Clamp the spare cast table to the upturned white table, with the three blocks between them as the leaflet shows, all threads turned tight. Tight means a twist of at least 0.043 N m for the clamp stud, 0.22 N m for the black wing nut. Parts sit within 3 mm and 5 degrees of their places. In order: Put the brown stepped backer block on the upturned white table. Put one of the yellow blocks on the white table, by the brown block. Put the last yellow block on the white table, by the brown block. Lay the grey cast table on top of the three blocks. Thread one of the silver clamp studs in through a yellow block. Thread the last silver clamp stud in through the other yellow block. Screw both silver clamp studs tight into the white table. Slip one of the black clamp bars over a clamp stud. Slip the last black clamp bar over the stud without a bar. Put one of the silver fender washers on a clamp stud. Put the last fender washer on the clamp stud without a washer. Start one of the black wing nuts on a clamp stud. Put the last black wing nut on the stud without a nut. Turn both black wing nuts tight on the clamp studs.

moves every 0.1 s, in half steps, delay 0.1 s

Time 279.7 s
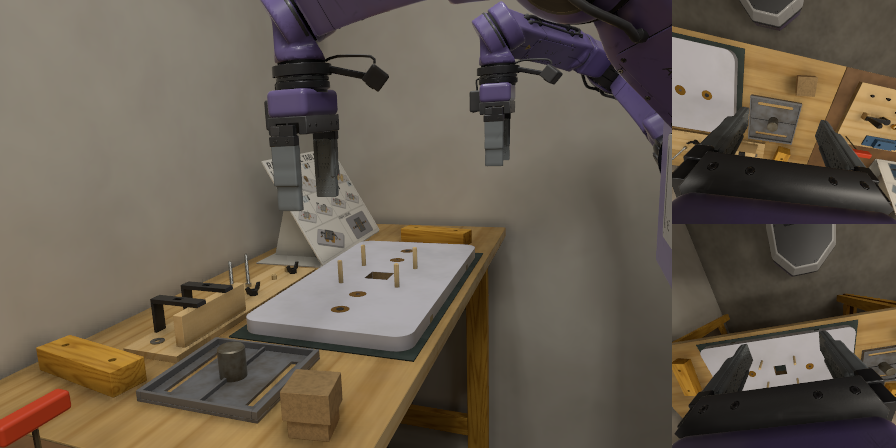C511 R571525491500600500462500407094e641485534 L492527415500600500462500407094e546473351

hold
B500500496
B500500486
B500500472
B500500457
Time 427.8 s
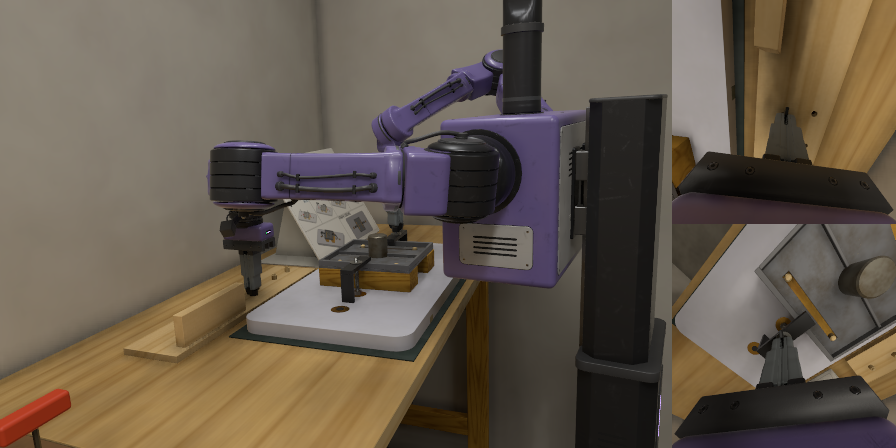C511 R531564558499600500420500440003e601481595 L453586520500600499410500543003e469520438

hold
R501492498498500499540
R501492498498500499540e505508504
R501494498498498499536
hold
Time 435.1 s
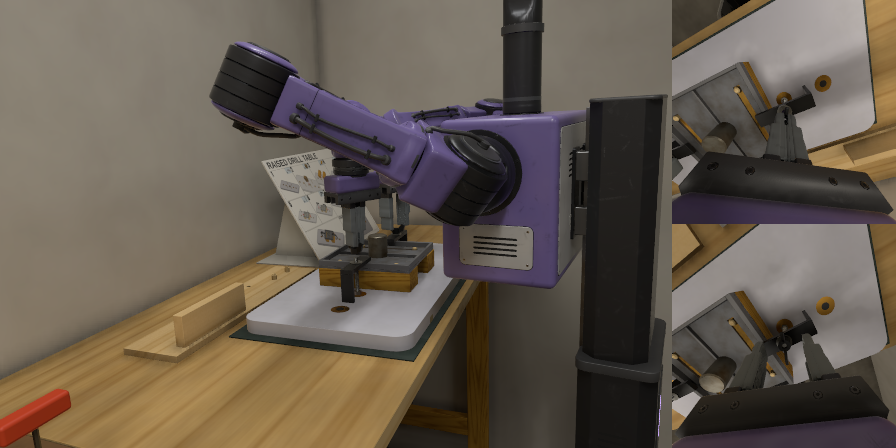C511 R531566558499600499566501575050e599509607 L506561500500600500416500446003e477491424

L500502500
R501500498 L498506499
L498512499
R501500498500500500460 L498514499
R500500500500500500460 L500516500
R500500500500506500464 L500514500500508500500
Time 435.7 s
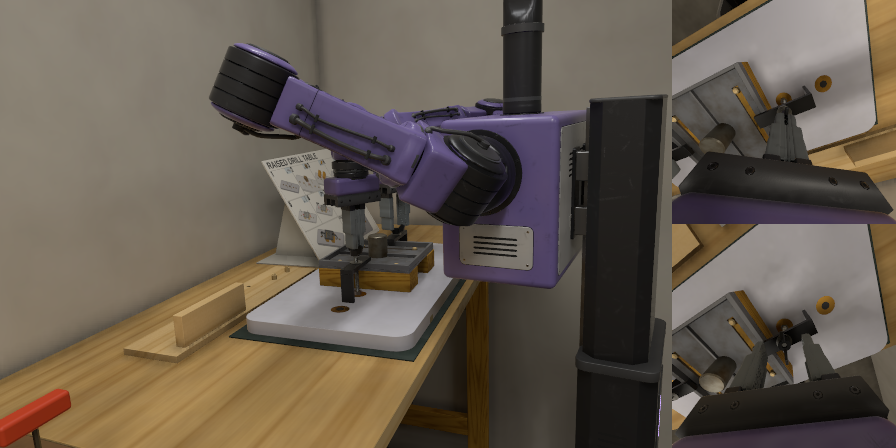C511 R531566558499600499566501575036e599509607 L506563500500600500416500446003e477491424

R500500500500542500500 L500510500500544500500
R498500499500582500500e501486498 L500510500500586500500e482538501
R498500499499618497500 L500504500500622500500e477550498
R498500499499634497500 L500502500500640500500
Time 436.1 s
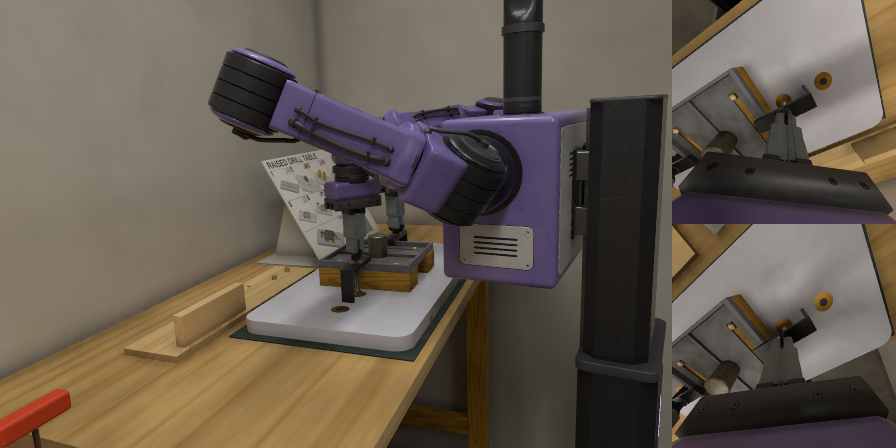C511 R531566558499600499577501564003e600508607 L506564500500600499408500460003e476493424

R498500499499642497500 L500502500501648498500e479556502
R498500499498646499500 L500502500501650498500
R498500499498646499500e504468491 L500502500500652500500e481558503
R498500499498640499500 L499502502500652500500
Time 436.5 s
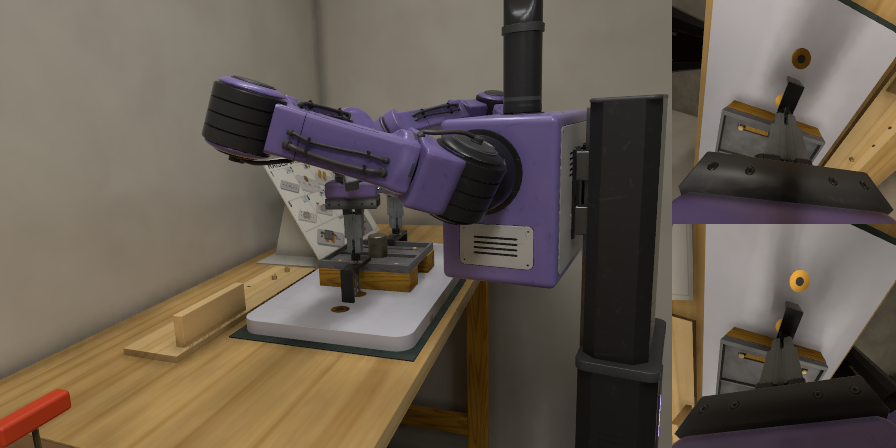C511 R531566558500600500600500509003e600503605 L506564500500600500402500522003e472501424

R500500500498606499500 L499502502500654500500e484560506
L499502502498652499500
L500502500500652500500
L500502500500652500500e490558507
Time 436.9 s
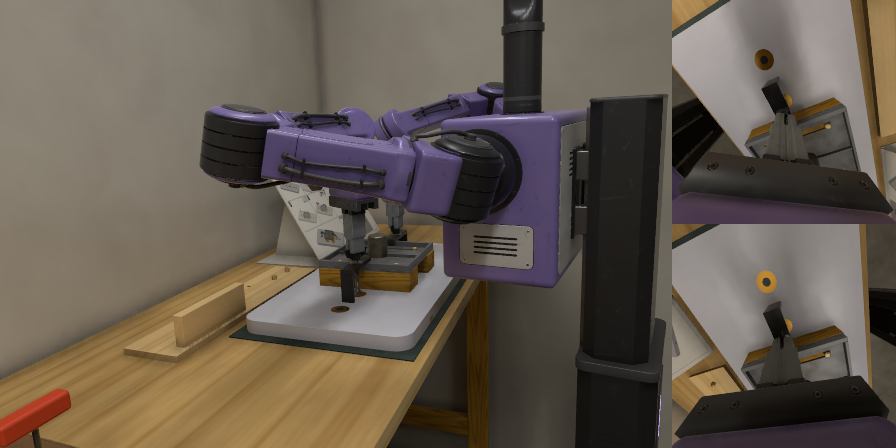C511 R531566558500600500583500444003e600499604 L506564500500600500455500589003e470509425

L500502500500652500500
L500502500500654500500
L500502500500652500500e494562508
L500502500500646500500
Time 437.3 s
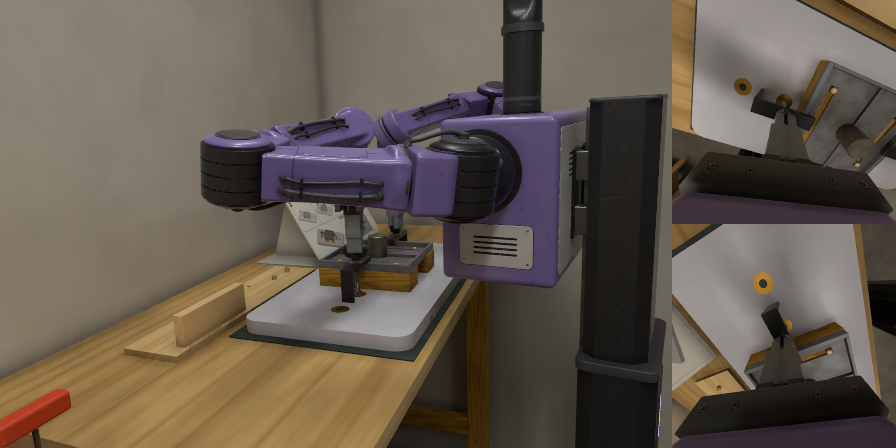C511 R531566558500600500580500440003e600499604 L506564500500600500532500595003e469517426

L500498500500608500500
L500494500500566500500
hold
hold
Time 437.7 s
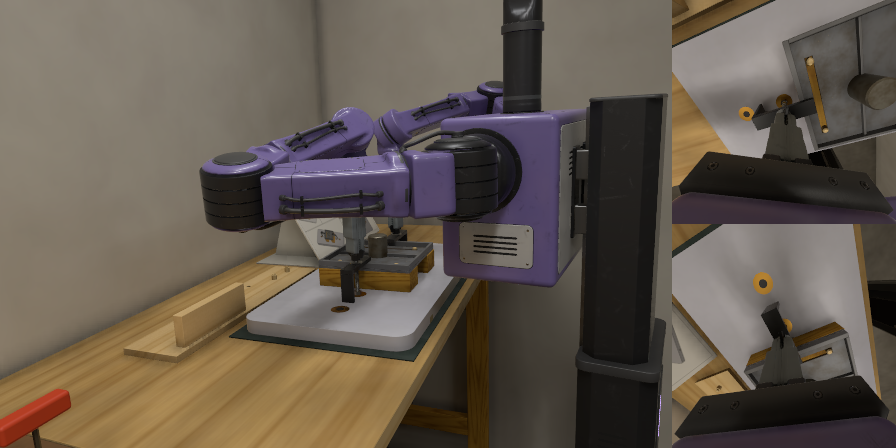C511 R531566558500600499580500440003e600499604 L506564500500600500582500558003e468524427

hold
hold
hold
L500494500500500500540
L500494500500500500540
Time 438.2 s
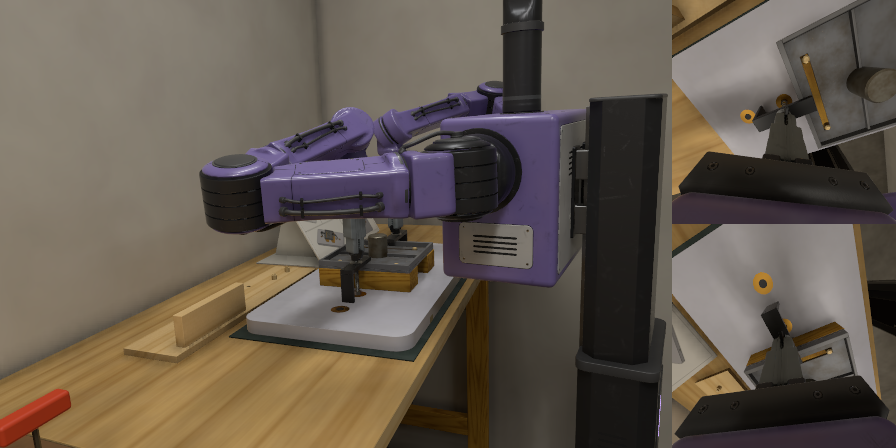C511 R531566558500600499580500440003e600499604 L506564500500600500584500554003e468524427

L500494500500500500540
L500498500498500499514
hold
hold
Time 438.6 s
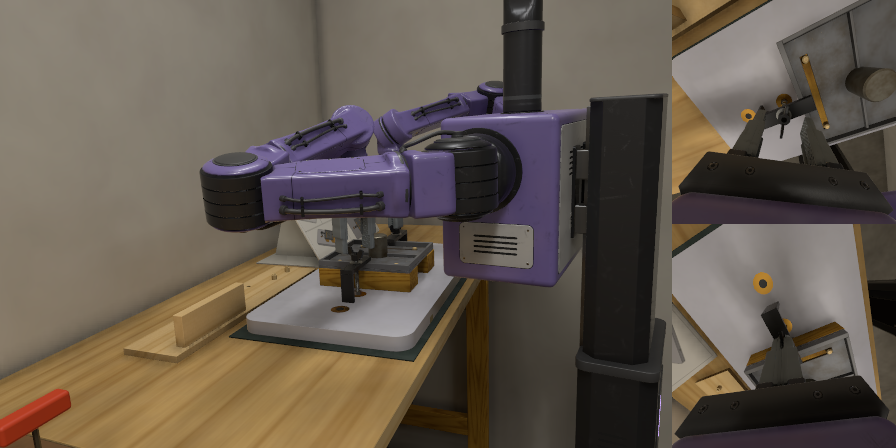C511 R531566558500600499580500440003e600499604 L506564500499600500584500554050e468524427

L499504517500492500500
L498508548500478500500
R498500499500522500500 L507510569500464500500
R498500499500558500500e502490496 L520508573500454500500e501486575
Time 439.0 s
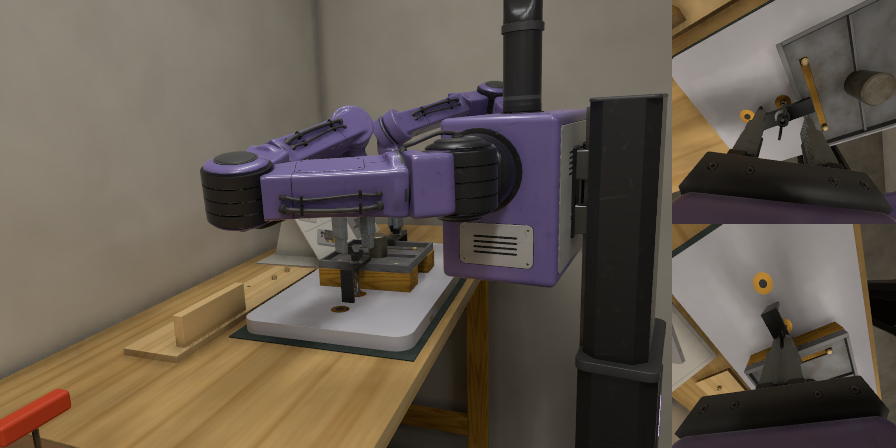C511 R531566558500600499580500440003e600499604 L506564502500600500582500557050e468523429

R498498499500594500500 L537504549502450501500e505482563
R500498500500616500500 L553502519502448501500
R500498500500626500500e505466485 L556502488502446501500
R500498500500630500500 L546502461500446500500
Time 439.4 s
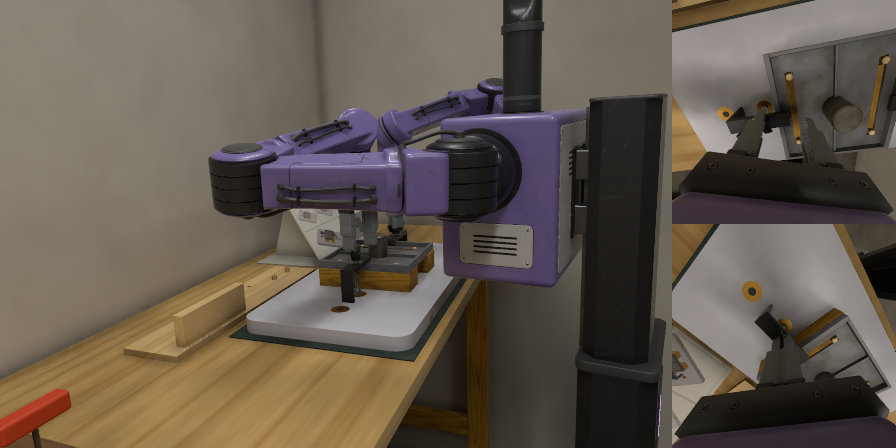C511 R531566558500600499554500416003e600496603 L510565511500600499566501575050e469521439

R500498500498632499500e504468482 L519500447501446498500
R498498499498632499500 L484500447501448498500
R498498499499632497500e501460478 L451500463501448498500
R500498500501634498500 L426500484498448499500
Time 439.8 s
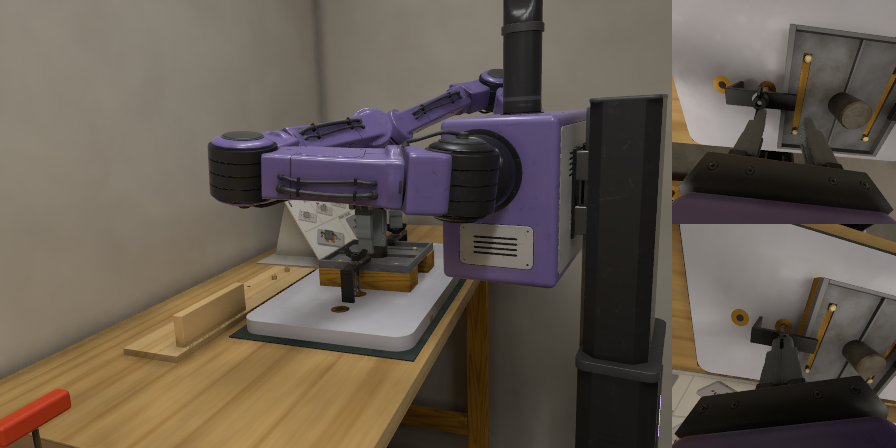C511 R531566558499600499492499400003e601491601 L514565505499600500543500590048e469517435

R500498500501614498500e499464478 L417504504498446499500
R500498500502578496500 L417506524497446501500
R497498501502544496500 L431510537498446505500e501492522
L454512545497448507500
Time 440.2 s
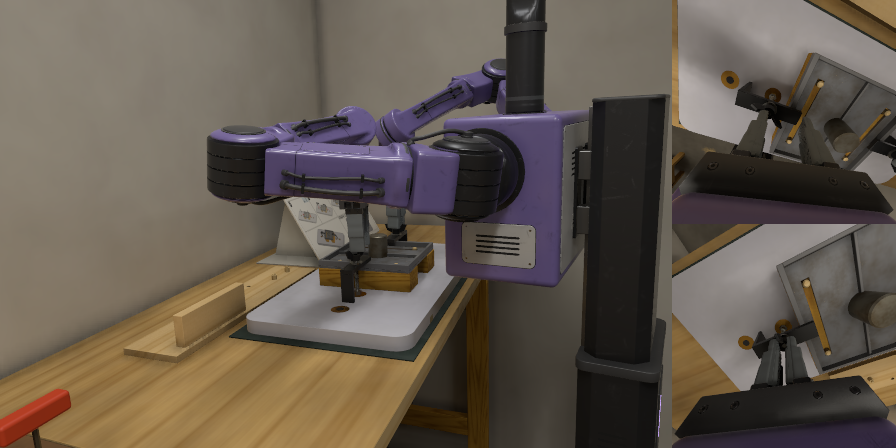C511 R531566558498600498438497422012e600486598 L508564506503600501517499599045e469515430

L486512542499450508500
L540504529500452504500
L557498504500450504500
L547500473501450503500e505472494
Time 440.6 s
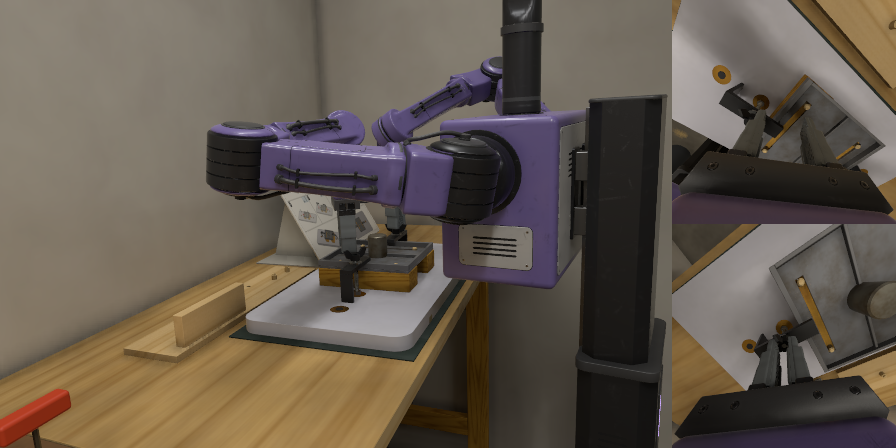C511 R531566557500600499433499426014e601485597 L504565512501600499489501599050e469513436

L516500450500448500500e503480460
L484502438501448498500e501492428
L453502438499448497500e504498418
L430502451498448499500e504504423
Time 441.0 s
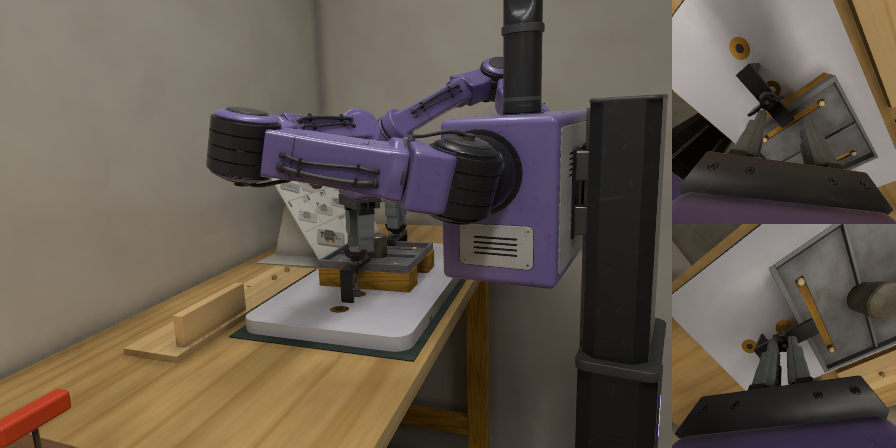C511 R531566557500600499433499426014e601485597 L509565507499600500464500593049e470509433

L418500477498448499500
L426500509498448499500
L454500534499448502500
L485502553499448502500
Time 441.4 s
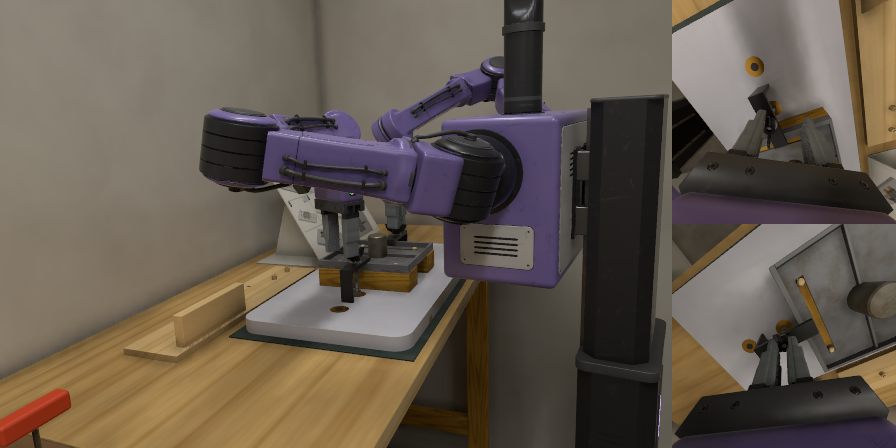C511 R531566557500600499433500426014e601485597 L499565502500600500440500580050e470509423

L515502555499448502500
L532504545501448503500e504474554
L541508527503444503500e505476533
L543514502505442504500
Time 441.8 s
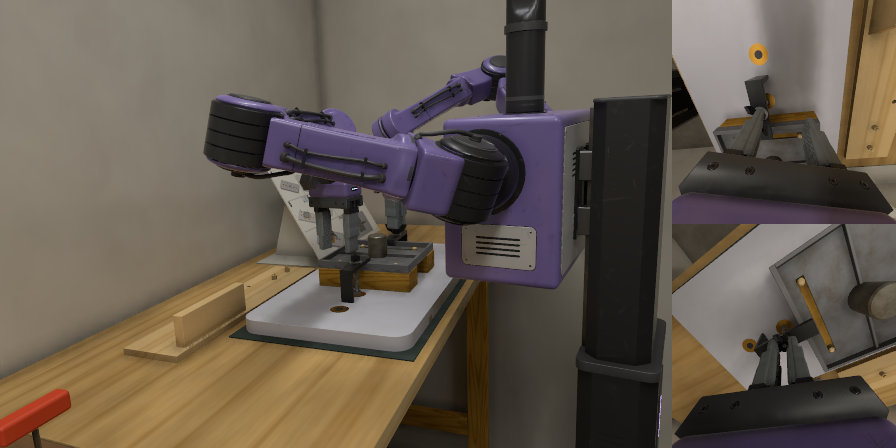C511 R531566557500600501433501426014e600485597 L499564506501600497422503563054e471504429

L533520466505442502500
R497498503 L509520432505444502500
R497498503 L483520420504446502500
L457520426501446503500e510514408
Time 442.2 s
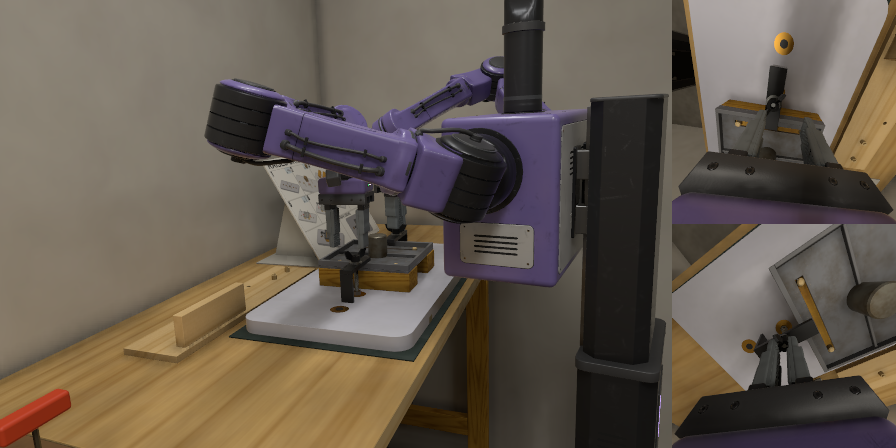C511 R531566557500600499433499426014e600485597 L504563505501600499407501538049e472501427

L441520456499448502500
R495498502 L441520491498448504500
L453520523498448504500
L472520549498448505500
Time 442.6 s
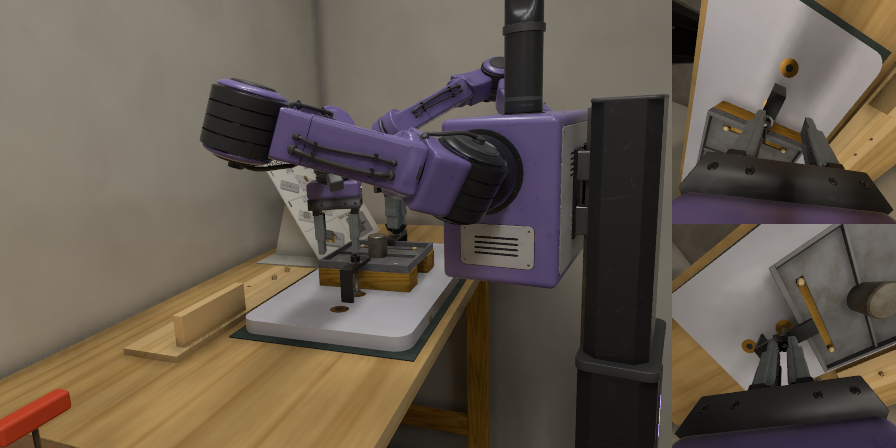C511 R531566557500600499433499426014e601485597 L498563496502600501401502511051e474502416

R497498503 L498520558498448505500e496478568
L526520549498448505500e499474565
L548520519498446504500e504476539
L563520482500446504500e509476504
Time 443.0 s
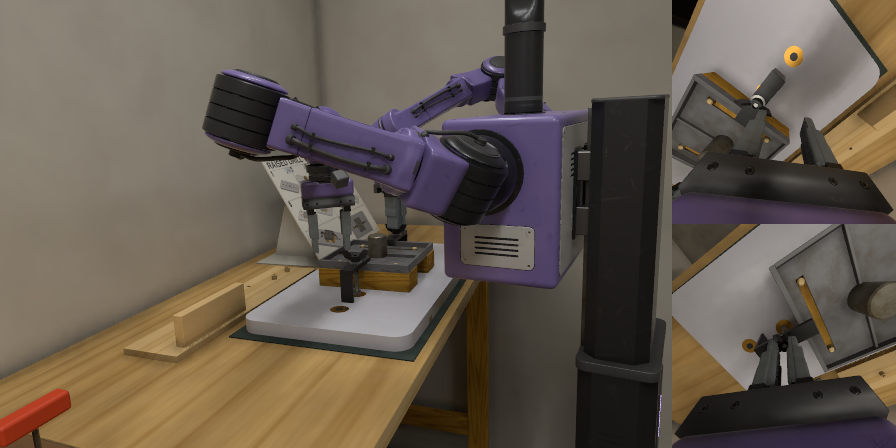C511 R531566557500600500433500426014e601485597 L496563503501600500401501484048e474498423

L559520446501448503500
L543520418499448502500
L523520418497458501500
L509520441497472503500
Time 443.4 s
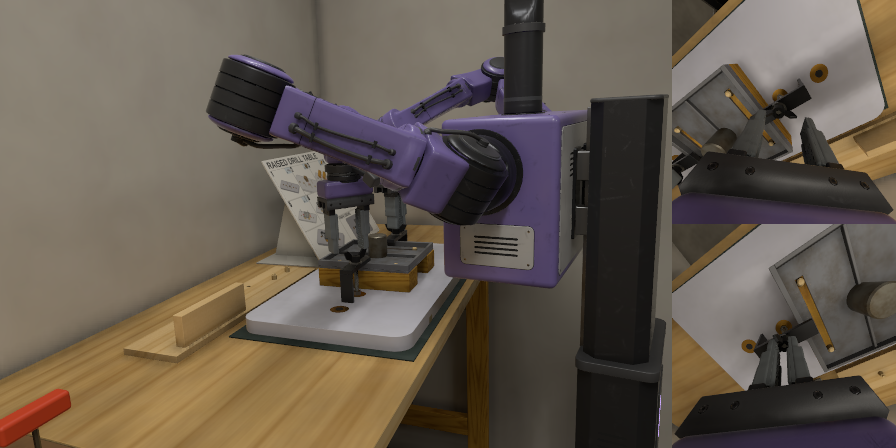C511 R531566557500600499433499426014e601485597 L504564499501600501410501457050e476494420

hold
L508518482495496502500
L506518487
hold
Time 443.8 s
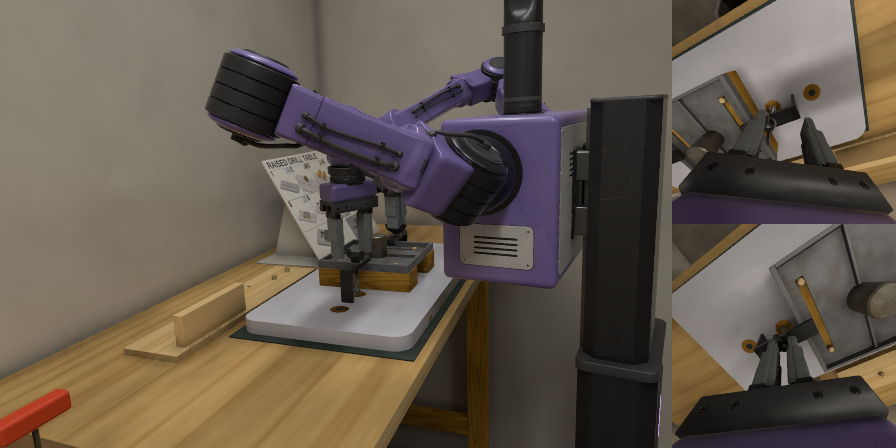C511 R531566557500600499433499426014e601485597 L505564493500600503416501445050e477494413

hold
R497498503502506501516
hold
hold
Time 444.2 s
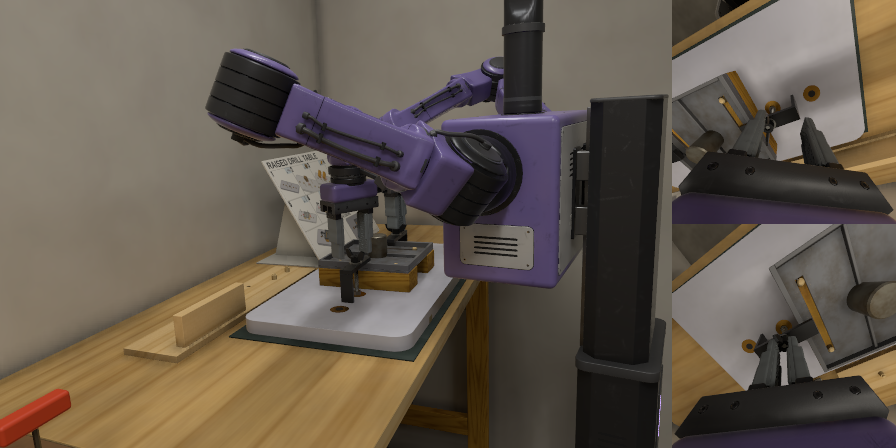C511 R531566557500600499433499426016e601485597 L505564493500600503417501445050e477494413

R498500499500502500500
R499496497
R499488497
R502472505500500500540 L503512493
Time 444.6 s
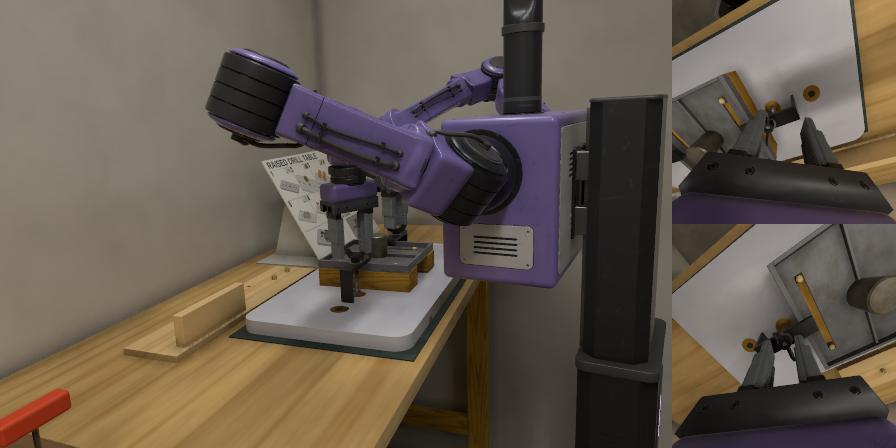C511 R531566558499600499431499427030e601485597 L505564493500600503417501445050e477494413

R509450519 L504500495
R517430540 L506496507
R529414563e576510506 L507496523
R534414572e577516508 L508500541e493488556
